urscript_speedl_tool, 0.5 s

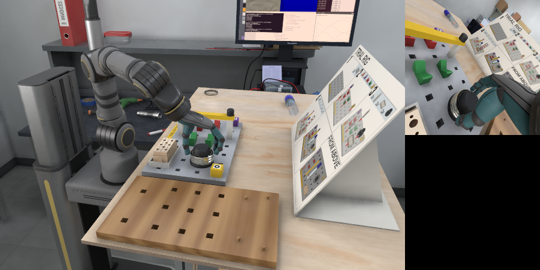R -5 389 703, 1 100 1, 99 -1 12, 58, tips 12 5 105, 18 75 105, 4 75 106. Base. Camera 438, 0 44 90, 100 1 0

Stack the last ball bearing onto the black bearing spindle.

speedl(in_tool([0.063, 0.013, -0.114, 0.00, 0.00, -0.09]), a=5)
rq_move(40)
set_thumb([0.000, -0.011, 0.000])
set_index([0.000, 0.005, 0.000])
set_middle([0.000, 0.007, 0.000])
set_base([0.000, 0.000, 0.000])
